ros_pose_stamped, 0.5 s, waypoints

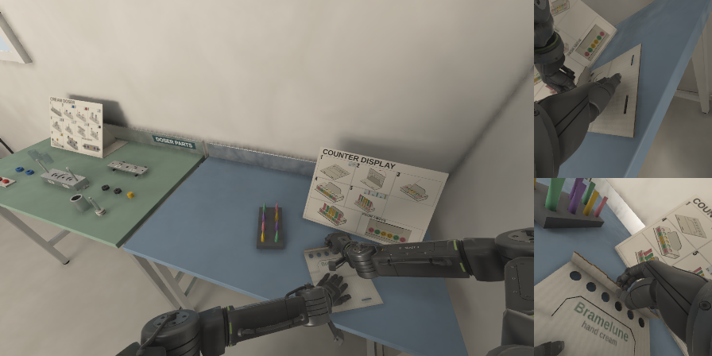R 472 -330 24, 17 -1 -98, 98 -10 18, 0, tips 17 44 100, 24 53 104, 10 54 103, -8 34 55, -18 33 50. L 322 -251 -13, 1 -2 -100, -51 86 -2, 26, tips 46 -87 62, 23 -121 81, 1 -131 83, -15 -123 81, -33 -103 71. Base. Camera 135 -19 691, 74 -17 -65, -22 -98 0
right_pose: {position: {x: 0.4721, y: -0.3299, z: 0.0236}, orientation: {x: 0.740, y: 0.667, z: 0.060, w: 0.064}}
right_gripper: {position: 0.0000}
right_thumb: {thumb_x: 0.0173, thumb_y: 0.0440, thumb_z: 0.1001}
right_index: {index_x: 0.0245, index_y: 0.0534, index_z: 0.1040}
right_middle: {middle_x: 0.0098, middle_y: 0.0545, middle_z: 0.1033}
right_ring: {ring_x: -0.0085, ring_y: 0.0339, ring_z: 0.0554}
right_little: {little_x: -0.0181, little_y: 0.0328, little_z: 0.0500}
left_pose: {position: {x: 0.3223, y: -0.2507, z: -0.0129}, orientation: {x: -0.266, y: 0.964, z: -0.010, w: 0.004}}
left_gripper: {position: 0.0258}
left_thumb: {thumb_x: 0.0463, thumb_y: -0.0873, thumb_z: 0.0621}
left_index: {index_x: 0.0231, index_y: -0.1208, index_z: 0.0807}
left_middle: {middle_x: 0.0006, middle_y: -0.1307, middle_z: 0.0833}
left_ring: {ring_x: -0.0147, ring_y: -0.1226, ring_z: 0.0808}
left_little: {little_x: -0.0334, little_y: -0.1034, little_z: 0.0712}
base: {forward: 0.0000, left: 0.0000, turn_left: 0.000}

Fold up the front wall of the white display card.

right_pose: {position: {x: 0.4638, y: -0.3303, z: 0.0187}, orientation: {x: 0.737, y: 0.672, z: 0.049, w: 0.052}}
right_thumb: {thumb_x: 0.0185, thumb_y: 0.0675, thumb_z: 0.0825}
right_index: {index_x: 0.0173, index_y: 0.0338, index_z: 0.0952}
right_middle: {middle_x: 0.0034, middle_y: 0.0339, middle_z: 0.0921}
right_ring: {ring_x: -0.0085, ring_y: 0.0340, ring_z: 0.0553}
right_little: {little_x: -0.0172, little_y: 0.0327, little_z: 0.0499}
left_pose: {position: {x: 0.3251, y: -0.2454, z: -0.0233}, orientation: {x: -0.280, y: 0.960, z: 0.026, w: -0.008}}
left_gripper: {position: 0.0110}
left_index: {index_x: 0.0211, index_y: -0.1194, index_z: 0.0826}
left_middle: {middle_x: -0.0060, middle_y: -0.1066, middle_z: 0.1023}
left_ring: {ring_x: -0.0146, ring_y: -0.1187, ring_z: 0.0841}
left_little: {little_x: -0.0335, little_y: -0.1037, little_z: 0.0710}
base: {forward: -0.0001, left: 0.0002, turn_left: 0.000}
